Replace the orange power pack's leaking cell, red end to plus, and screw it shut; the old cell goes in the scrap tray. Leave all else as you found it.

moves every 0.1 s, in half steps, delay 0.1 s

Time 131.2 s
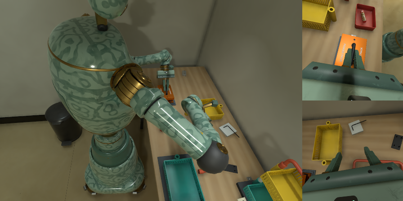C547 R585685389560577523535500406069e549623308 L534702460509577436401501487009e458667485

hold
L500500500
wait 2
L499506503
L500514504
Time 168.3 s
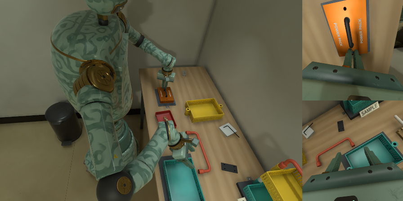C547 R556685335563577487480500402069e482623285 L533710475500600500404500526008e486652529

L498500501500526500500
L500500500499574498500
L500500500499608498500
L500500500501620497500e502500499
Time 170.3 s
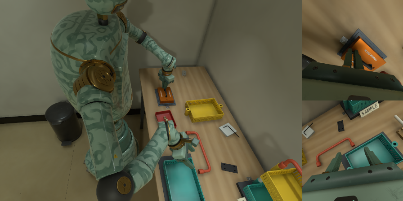C547 R556685335563577487480500402069e482623285 L532710475499600500548500412007e489647532

L500500500501620497500
L500500500499622498500
L500500500499620498500
L500500500499620498500
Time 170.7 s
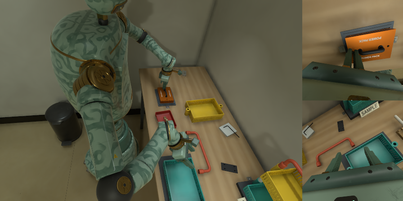C547 R556685335563577487480500402069e482623285 L532710475500600500462500407007e490646532

L500500500499622498500
L500500500499620498500e498500501
L500500500499592498500
L500500500499546498500
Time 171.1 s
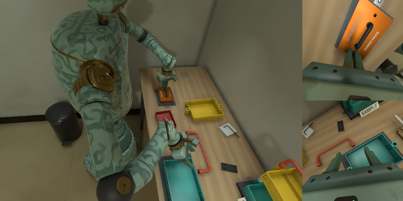C547 R556685335563577487480500402069e482623285 L532710475500600500405500470007e491645532

hold
hold
L500500500500500500510
hold
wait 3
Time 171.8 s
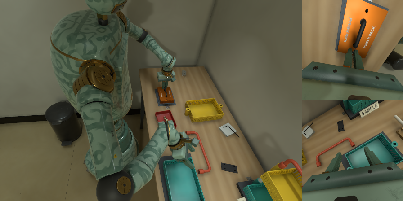C547 R556685335563577487480500402069e482623285 L532710475500600500402500482007e491645532

hold
L501500502500492500500
L499496503500450500500
L498492505498404501500
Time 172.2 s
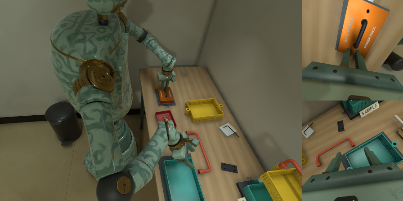C547 R556685335563577487480500402069e482623285 L533710475500600500403500475017e491645532

L498490505498384501500
L499492503499382503500
L498494501499378503500
L500494500501380502500
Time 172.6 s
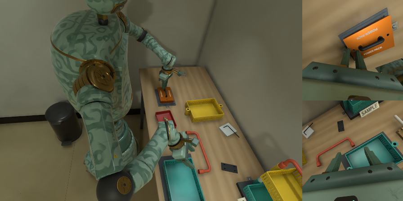C547 R556685335563577487480500402069e482623285 L532708476500600499456500410017e490644533

L500496500501382502500e496508497
L500498500501380502500
L498500501499380503500
L500500500499378503500
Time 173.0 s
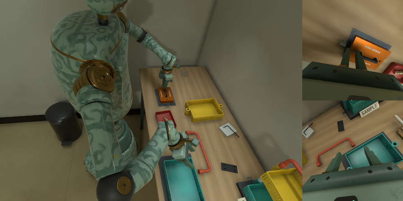C547 R556685335563577487480500402069e482623285 L532708476500600500542500409017e489645533

L500500500501380502500
L500500500501380502500
L499500498501380502500e495508498
L498500501501380502500
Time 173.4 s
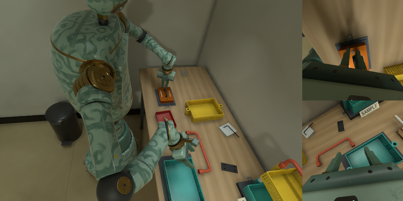C547 R556685335563577487480500402069e482623285 L533708476500600500597500476017e489645533

L498500501499380503500
L500498500498380501500
L500498500500380500500
L500500500501382502500
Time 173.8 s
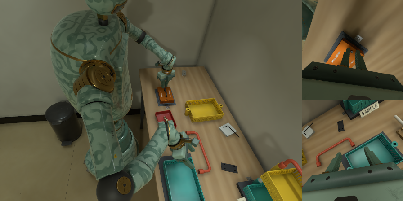C547 R556685335563577487480500402069e482623285 L532708476500600500579500561017e488646533

L499500498499380503500e496510495
L500500500499378503500
L498500501499382503500
L498498501501380502500
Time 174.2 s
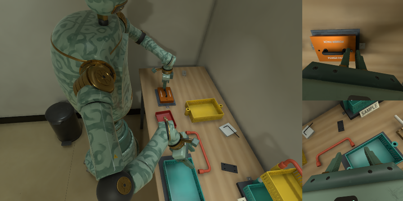C547 R556685335563577487480500402069e482623285 L533708476500600500501500600017e488648532

L499498498501380502500
L499500498500380500500
L501502497498382501500e493510494
L500502496499390503500
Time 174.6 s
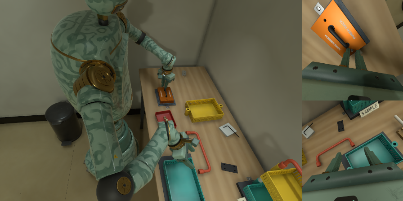C547 R556685335563577487480500402069e482623285 L532708476500600500422500563017e488648532

L498508496501430502500
L499514498
L500510500499496498500
L500502500499500498483
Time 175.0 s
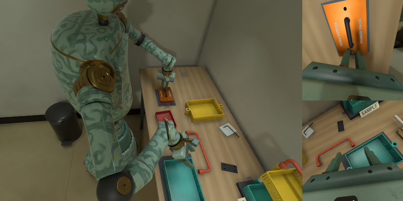C547 R556685335563577487480500402069e482623285 L532710475500600500403500526017e487650530

hold
hold
hold
L500500500500508500500
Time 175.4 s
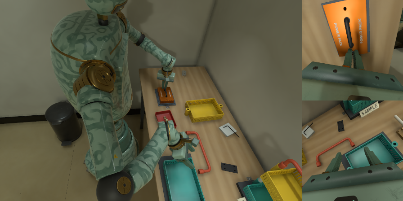C547 R556685335563577487480500402069e482623285 L533710475500600500403500526008e487650530

L500500500500550500500
L500500500500594500500
L500500500501614497500
L500500500501620497500
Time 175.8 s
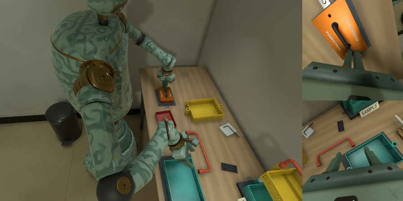C547 R556685335563577487480500402069e482623285 L533710475500600500426500567008e487650531

L498500501500620500500
L498500501500622500500
L498500501501620497500e500500500
L498500501501620497500
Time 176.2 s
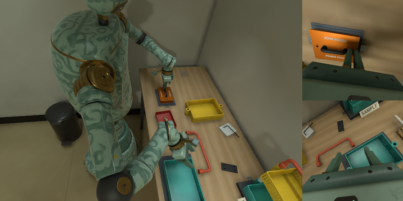C547 R556685335563577487480500402069e482623285 L533710475500600500506500600008e489648531

L498500501499620498500
L498500501499620498500
L498500501501620497500
L501500502501620497500
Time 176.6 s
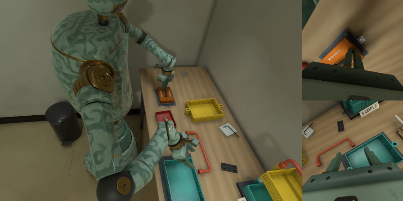C547 R556685335563577487480500402069e482623285 L532710475500600500582500558008e489647532

L501500502501620497500
L501500502501620497500
L501500502501620497500e500500500
L500500500501620497500
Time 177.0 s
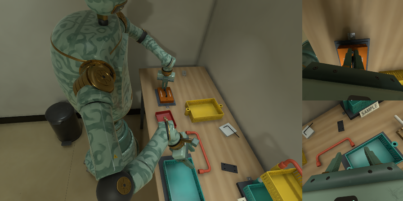C547 R556685335563577487480500402069e482623285 L532710475500600500596500472008e490646532

L500500500501620497500
L500500500501622497500
L500500500500620500500
L497500499500620500500
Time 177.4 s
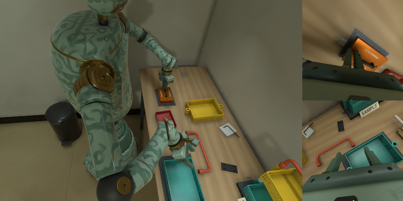C547 R556685335563577487480500402069e482623285 L533710475500600500538500408008e490645533

L498500501501622497500
L500500500501622497500
L500500500499622498500
L500500500500622500500
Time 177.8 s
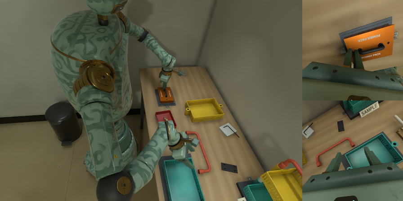C547 R556685335563577487480500402069e482623285 L533710475500600500452500412008e492644533

L498500501501620497500e499500498
L501500502501612497500
L501500502500572500500
L501500502500526500500
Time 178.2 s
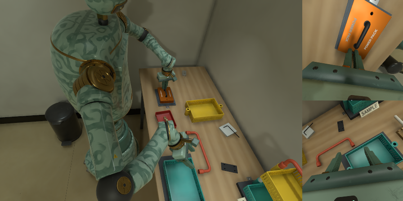C547 R555685335563577487480500402069e482623285 L532710475500600500403500477007e492643533

hold
hold
L500500500500500500510
L500500500500500500507
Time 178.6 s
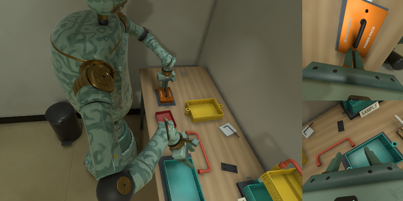C547 R555685335563577487480500402069e482623285 L532710475500600500402500481008e492643533

hold
hold
L500498500500496500500
L500488500500474500500
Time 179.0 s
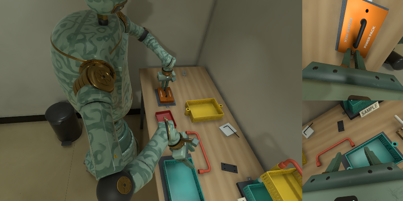C547 R556685335563577487480500402069e482623285 L532710475500600500402500481014e492643533

L504478503500448500500
L515478517500422500500
L527486534498406501500
L536492543498398501500
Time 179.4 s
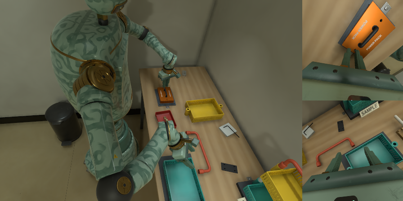C547 R556685335563577487480500402069e482623285 L535706478500600500420500440014e492641534

L540496547501398502500
L541498549501398502500
L540500547498398501500
L540500547498398501500
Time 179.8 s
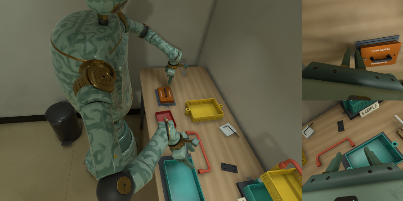C547 R556685335563577487480500402069e482623285 L543706488500600500485500401014e492638536

L541498549500400500500
L542498551500398500500
L541500549500396500500
L540500547501398502500
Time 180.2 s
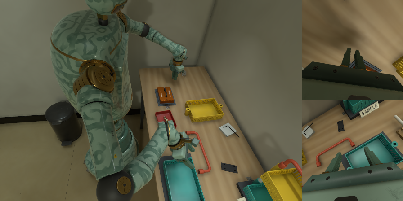C547 R556685335563577487480500402069e482623285 L552706499500600499557499418014e493637537

L541498549499398503500
L541498549498396501500
L540500547500398500500
L540498547500398500500
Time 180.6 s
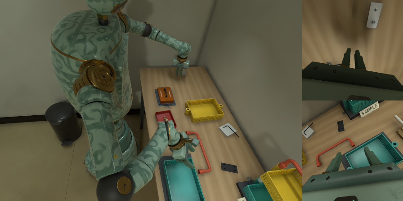C547 R556685335563577487480500402069e482623285 L561706509500600499598500482014e496636536

L540498547501398502500
L540498547501398502500
L540500547500402500500
L538500544500416500500
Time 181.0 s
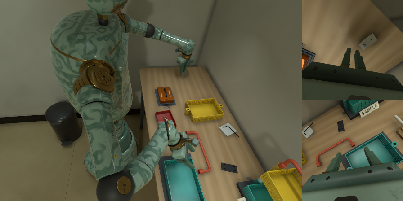C547 R556685335563577487480500402069e482623285 L570706520500600500583500555014e501635532

L531500538500434500503
L521504525500464500500
L511510515
L503508507
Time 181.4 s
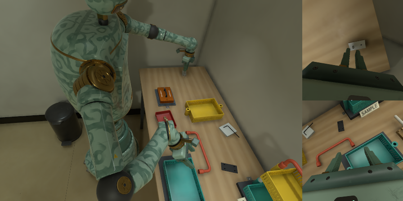C547 R556685335563577487480500402069e482623285 L577707527500600500555500584017e506635528

L501502502
hold
hold
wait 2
L497512499
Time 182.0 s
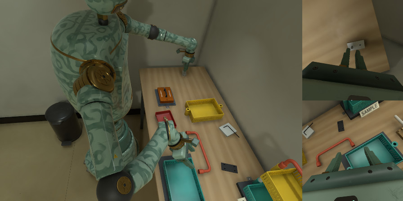C547 R556685335563577487480500402069e482623285 L577707527500600500556500583017e507635527

L496524497500498500500
L496526497
L497522499
L497518499
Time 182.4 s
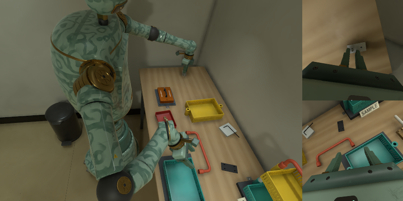C547 R556685335563577487480500402069e482623285 L576712527500600500555500584017e507637526

L499514498
hold
L500502500
L500500500500500500483
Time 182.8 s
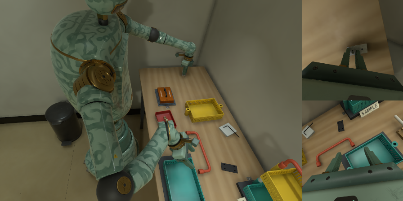C547 R556685335563577487480500402069e482623285 L576715527500600500555500584017e508638524

hold
hold
hold
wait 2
L498472501500490500500
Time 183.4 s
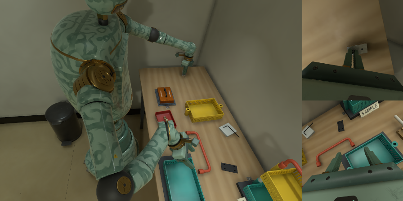C547 R556685335563577487480500402069e482623285 L576715527500600500555500584007e508638524

L498446501500478500500
L496430495500468500500
L492430484498460501500
L477448456498458501500
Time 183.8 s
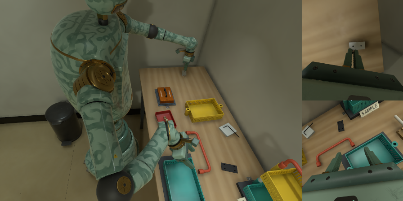C547 R556685335563577487480500402069e482623285 L576703526501600501539499592007e505635529

L460470426499456503500
L450488409497456504500
L448496401497456504500
L448500401499458503500
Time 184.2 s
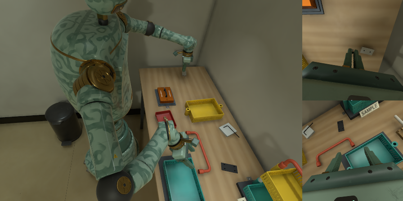C547 R556685335563577487480500402069e482623285 L568698510501600500507500600007e501632534

L446502400499458503500
L446502400498456501500
L446500400498456501500
L447500399497456504500
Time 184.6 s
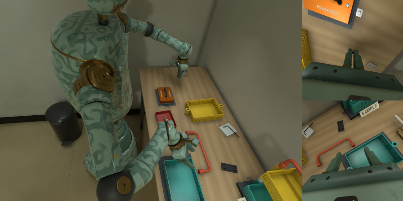C547 R556685335563577487480500402069e482623285 L556698489501600501474500597007e500634534

L448500401497456504500
L447500401499456503500
L447500401501456502500
L448500401500456500500
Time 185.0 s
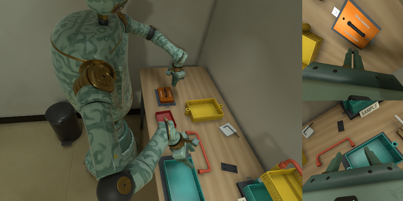C547 R556685335563577487480500402069e482623285 L545698467500600500445500583007e505637528

L452502408498458501500
L465516435498464501500
L478528464498472501500
L490522485498484501500
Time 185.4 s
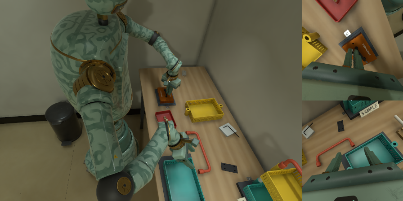C547 R556685335563577487480500402069e482623285 L537700451500600500423500564007e511641518

L498508496
L500500500
hold
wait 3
L498510501
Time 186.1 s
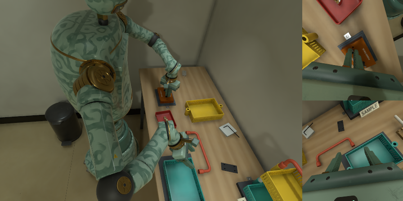C547 R556685335563577487480500402069e482623285 L536702450500600500421501561007e510643517

L498522501
L498524501
L498518501
hold
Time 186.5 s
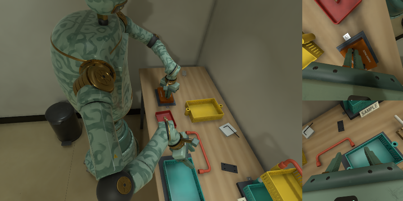C547 R556685335563577487480500402069e482623285 L536706450500600500421500561007e509645516

L497502499
L498502501
hold
L501504502
hold
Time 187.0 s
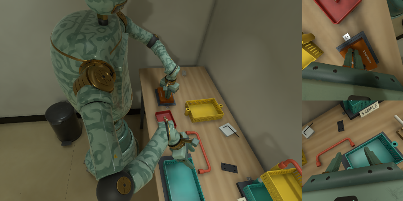C547 R556685335563577487480500402069e482623285 L536707450500600499421501561007e509645516

hold
L502506499
L500508500
L498510501
